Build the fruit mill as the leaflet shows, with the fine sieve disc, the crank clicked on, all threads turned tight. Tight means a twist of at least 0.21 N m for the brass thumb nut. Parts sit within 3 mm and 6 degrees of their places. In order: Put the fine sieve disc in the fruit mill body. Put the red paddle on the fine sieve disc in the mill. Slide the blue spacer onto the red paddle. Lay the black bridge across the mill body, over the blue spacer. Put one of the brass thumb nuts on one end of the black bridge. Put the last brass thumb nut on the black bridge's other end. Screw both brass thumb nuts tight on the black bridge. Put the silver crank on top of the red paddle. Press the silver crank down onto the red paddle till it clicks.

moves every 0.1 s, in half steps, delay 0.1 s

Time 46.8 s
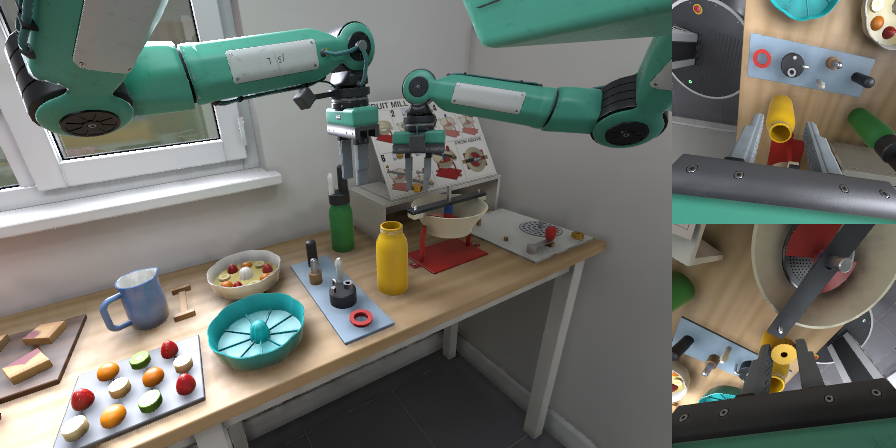C523 R543559431495599489594501466027e630521401 L507542397500600500456500590046e427492350

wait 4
R502498498
hold
hold
hold
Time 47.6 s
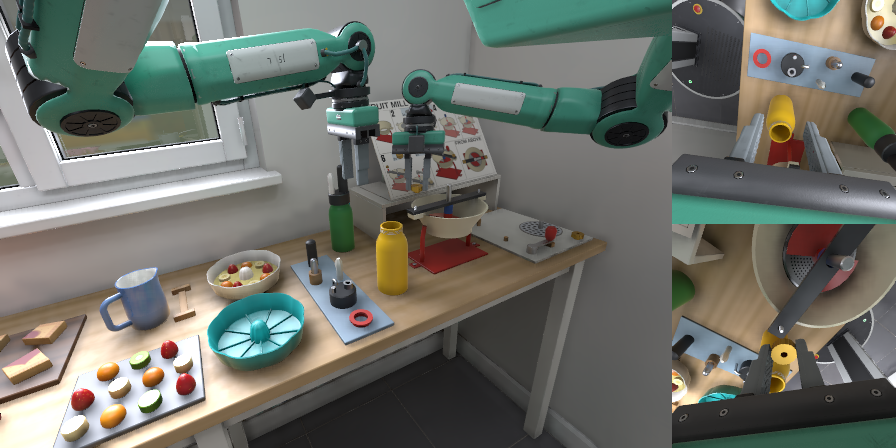C523 R543559432495599489594501466027e630521401 L507542397500600500456500590046e427492350

R500514498
R500530500
R500540500
R500538500502500500500
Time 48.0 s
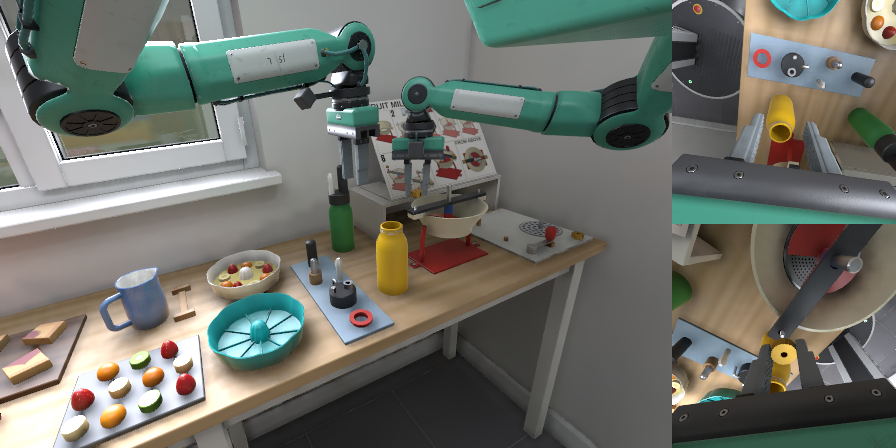C523 R543564432495599489594501466027e630522400 L507542397500600500456500590046e427492350

R500530498
R500520498
hold
hold
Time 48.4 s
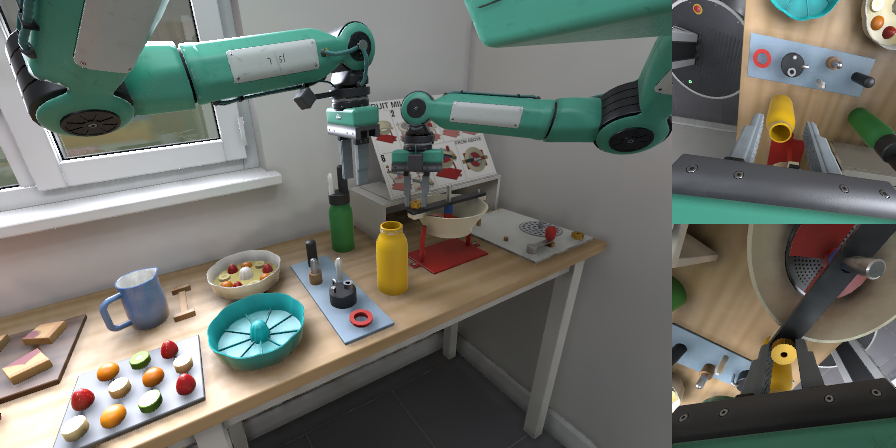C523 R543569432495599489594501466027e630523399 L507542397500600500456500590046e427492350

hold
R502502498500500500519
hold
hold
hold
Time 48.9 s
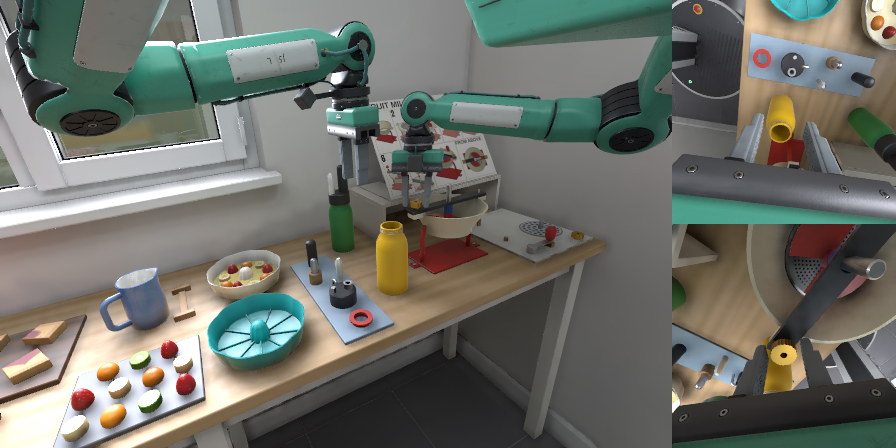C523 R543570432495599489594501466046e630523399 L507542397500600500456500590046e427492350

R502488498
R502472498
R504454499500504500500
R508444500500514498500
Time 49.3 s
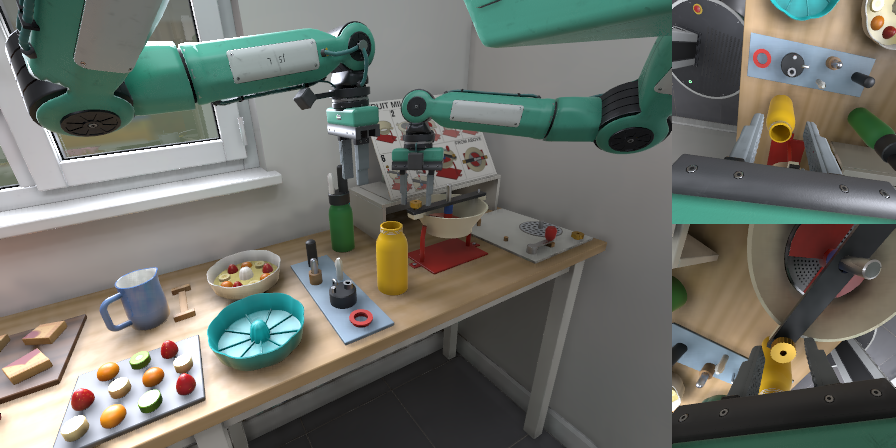C523 R543566432495599489594501466046e630522400 L507542397500600500456500590046e427492350

R528442504501524496500
R556452508501532496500e546480514
R580468509501536494500e575474514 L506500501500496500500
R596482512501538494500e583478503 L514504509500490500500
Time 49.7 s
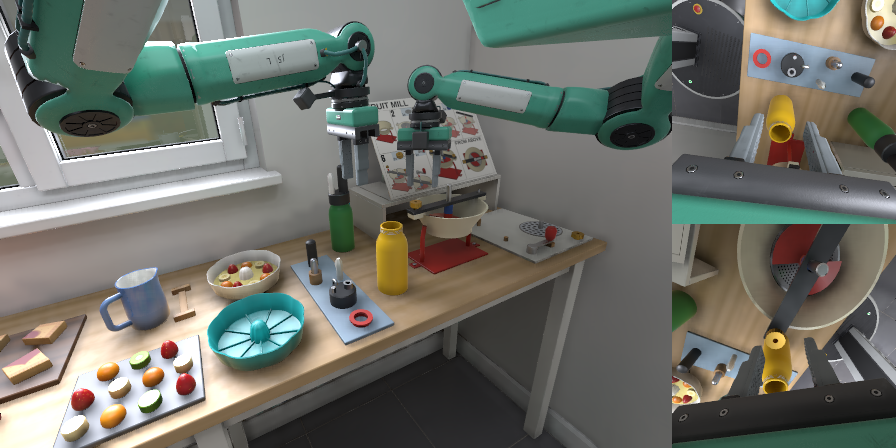C523 R553555434496600491584499446046e639519402 L507542398500600500455500590046e427492350

R599494513501538494500e588474498 L524508520500480500500
R599498513501538494500e586474492 L533510527500468500500
R599498515501538494500e577480482 L538514533502462500500
R598500513501538494500e571488474 L538516535502460500500
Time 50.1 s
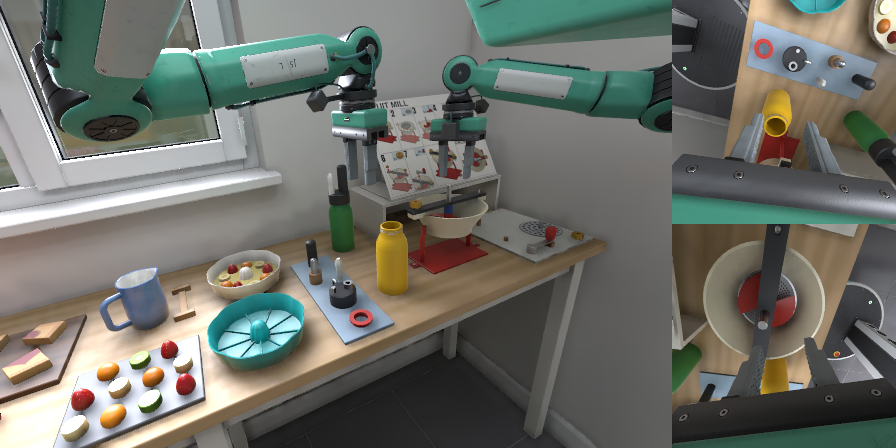C523 R571554436498600493568496427046e657514399 L512544402500600500441500581046e434496355

R596502512501538494500e567488471 L538516533500460500500
R598504513501538494500 L538516533500460498500
R596510512501538494500 L538514533500460498500
R594520512501538494500 L536514534500460500500
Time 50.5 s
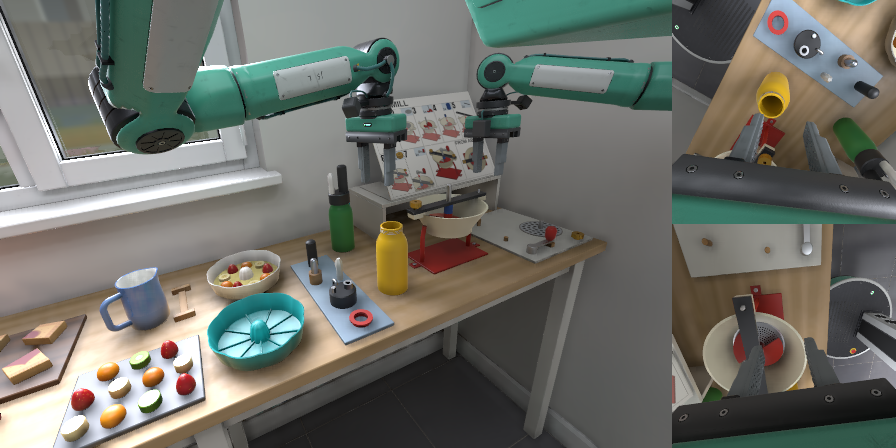C523 R592555440500600494545495411046e672512392 L520548410500600500420500560046e443502360

R590530511501538494500 L538514535500460500500
R588538510502538492500 L538516535502460500500
R584544510502538492500 L538516533502462500500
R582548509501538494500e533490470 L536514532500462500500
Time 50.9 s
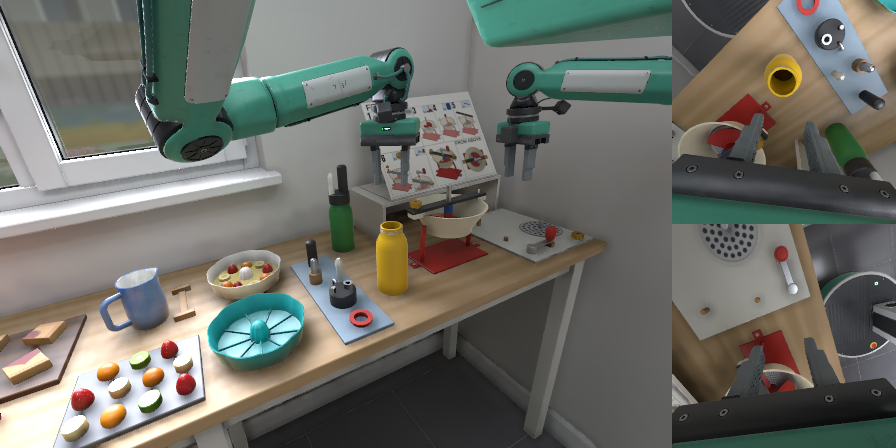C523 R614563443503600495514494401046e682510384 L529552419500600500405500531046e454506365

R580552509503538495500e527496469 L536514532500460498500
R580552509504538493500e517506467 L538514533502460498500
R576552508501538494500 L538516533502462500500
R576552510501538494500 L536514534500462500500
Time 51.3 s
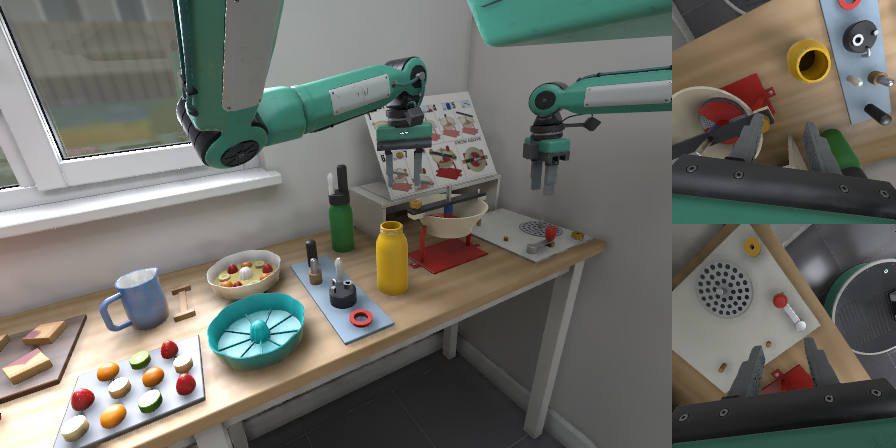C523 R629573445505600495490495401046e687510377 L537555425500600500400500506046e465509369

R578554510502538492500 L531512529500466500500
R580552509504538493500 L524510521500472498500
R578552508503538495500 L514506513502482498500
R574548508503536495500 L503500503
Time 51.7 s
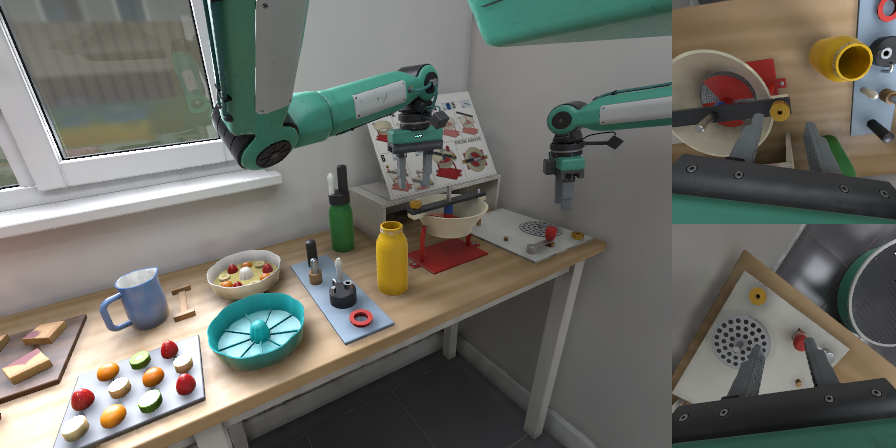C523 R648587448508599494459497409046e688510372 L543558432501600500402501482046e472511371

R562540507501532494500
R542528503501522496500
R522516501500512498500
R508504500
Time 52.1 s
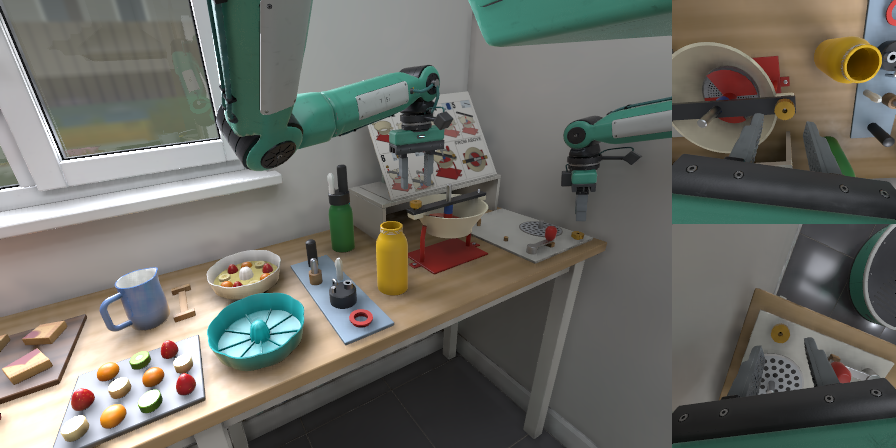C523 R658594449509599492444499417046e688512371 L543558432501600501402501481046e472511371

hold
R498496498
hold
hold
hold
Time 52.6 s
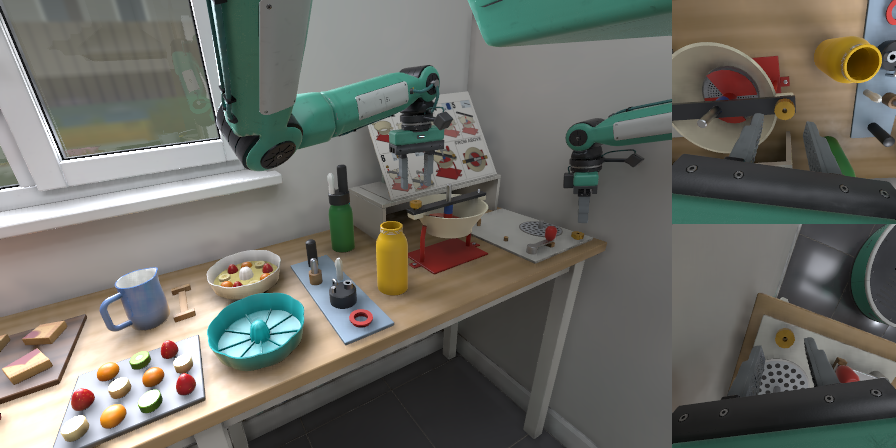C523 R658594449509599492444499417046e688512371 L543558432501600501402501482046e472511371

R497496497
hold
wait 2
R498510498502502498500 L498510498500500502500
R498526498 L499524496
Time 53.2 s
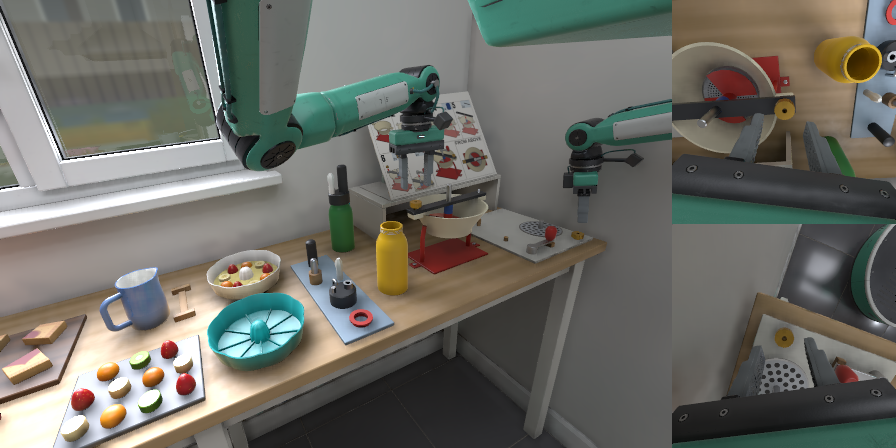C523 R658594449510599493443500418046e687512371 L543558432500600500402500482046e472511371

R498548498e480516508 L499540496
R498556500 L499550496498500500489
R496550499 L499544496
R496532499 L498530498500500500500
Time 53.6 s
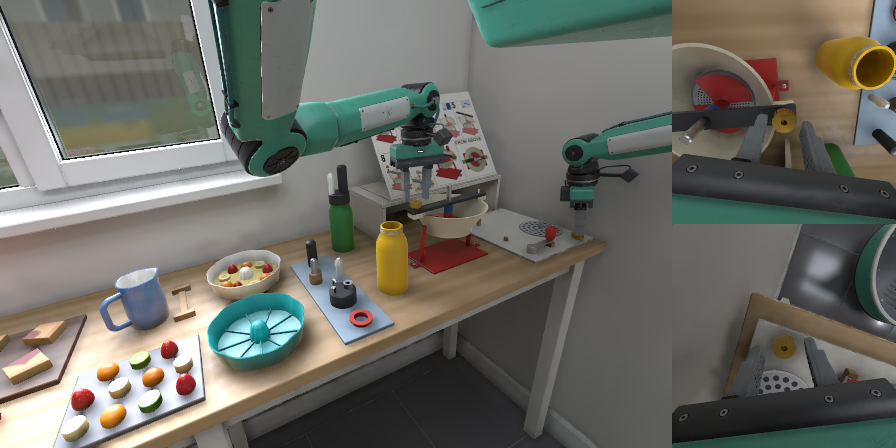C523 R658606449510599493443500418046e683516372 L543568431500600499402500482035e474514369

R498514498502500498500 L498512498
hold
hold
R500496498500500500460
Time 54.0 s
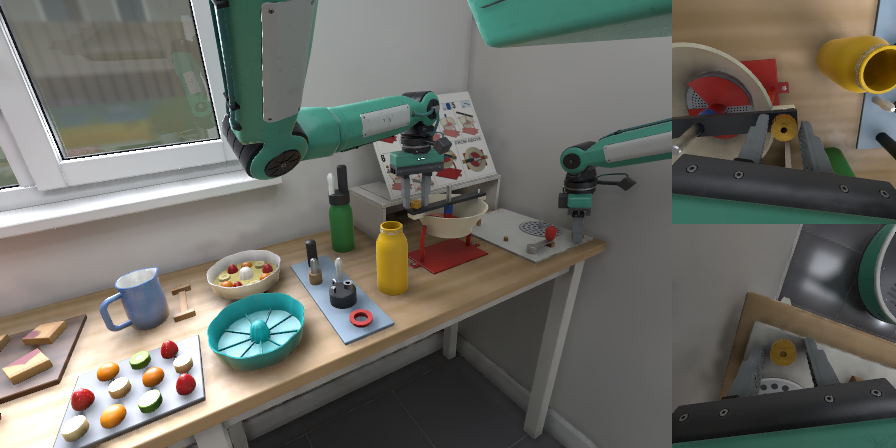C523 R658608449511599494443501418046e682517372 L543570431500600499402499482035e474514369

R498496498500500500460
R498496498500500500461
hold
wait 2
R498498500e488510498
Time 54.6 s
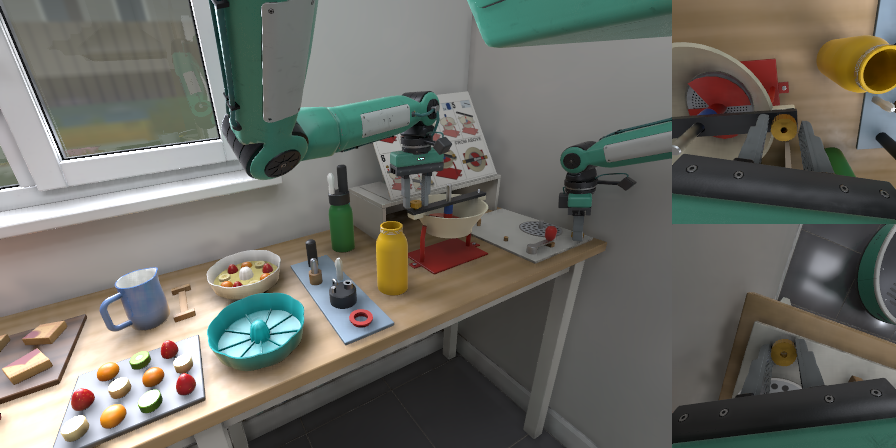C523 R658607449510599493443501418027e682517372 L543570431500600499402499482035e474514369

Re472528486
Re460540475 L498500498
Re452546474
R498496498e448544477
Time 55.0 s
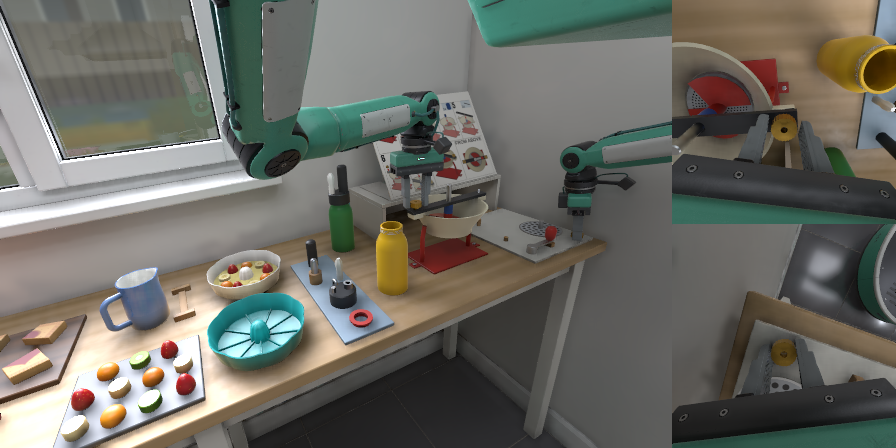C523 R658608449510599493443500418027e675524367 L543570431500600499402499482035e474514369

Re443542478
R498496500e440540483
Re438536485
Re447528491
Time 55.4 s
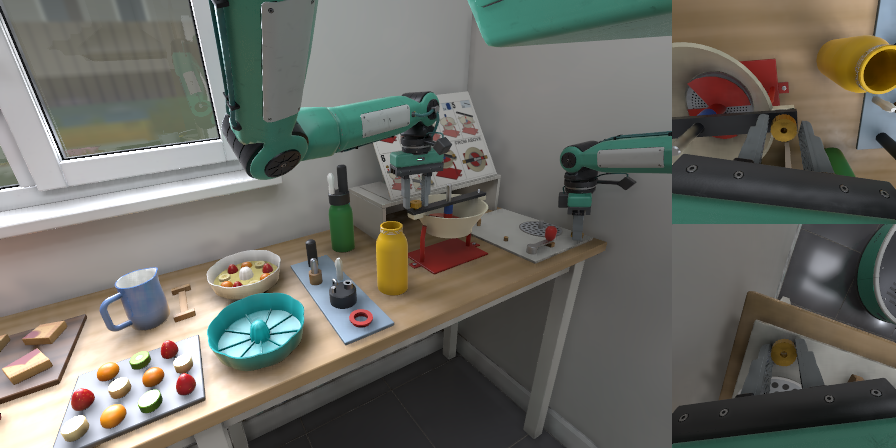C523 R658607449510599493443500418027e664532362 L543570431500600499402499482035e474514369

hold
hold
hold
R500484498
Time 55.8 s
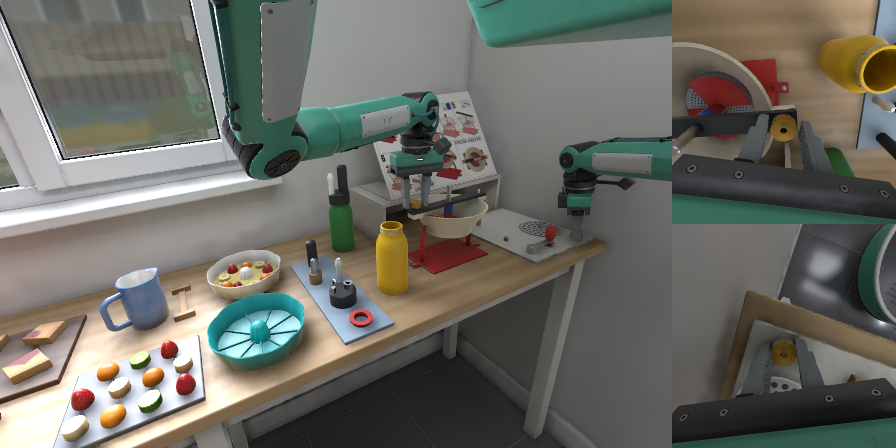C523 R658608449511599493443501418027e660534362 L543570431500600499402499482035e474514369

R498466498
R488444499502494500500
R474428499500488500500
R453418500500482500500
